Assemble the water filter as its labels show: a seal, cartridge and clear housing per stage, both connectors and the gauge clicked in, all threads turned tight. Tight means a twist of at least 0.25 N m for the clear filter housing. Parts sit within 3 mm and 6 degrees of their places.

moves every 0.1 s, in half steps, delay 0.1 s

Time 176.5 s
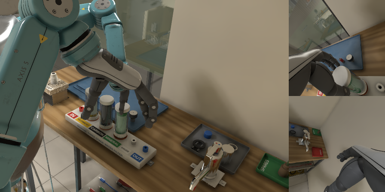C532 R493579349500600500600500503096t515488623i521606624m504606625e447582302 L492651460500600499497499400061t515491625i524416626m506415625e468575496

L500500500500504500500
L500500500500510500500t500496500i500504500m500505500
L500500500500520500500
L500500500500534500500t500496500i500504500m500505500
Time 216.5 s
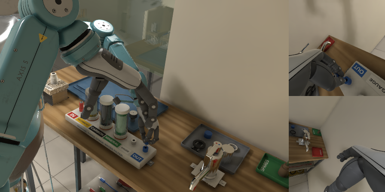C532 R493579349500600500600500503096t515488623i521606624m504606625e446582302 L517673440500600499433500574005t515466624i523453623m506440625e463601515

L497502497501500496500t499481493i500502499m499517491
L491506492502500486500i500503499m500517492
L490508491502500483500t498480493m500518492
L494508495500500489500
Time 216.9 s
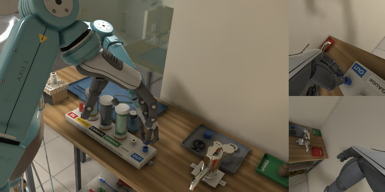C532 R493579349500600500600500503096t515488623i521606624m504606625e446582302 L516674439504600500433503574004t517465624i523452623m505441625e463602516

L499510499t498479492i499501500m497519490
L501510501
L501510501t500477491m497521489
Lt499478491i498509496m504519490
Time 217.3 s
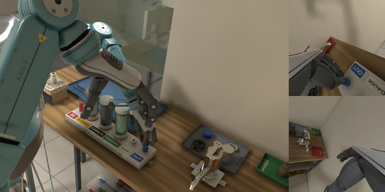C532 R493579349500600500600500503096t515488623i521606624m504606625e446582302 L516675439509600500433506574002t516464624i522453624m501441625e462604516

Lt496482492i498508496m503518490
Lt496479491i498508496m500519490
Lt496478490m504518489
Lt494484494i498505498m504516492
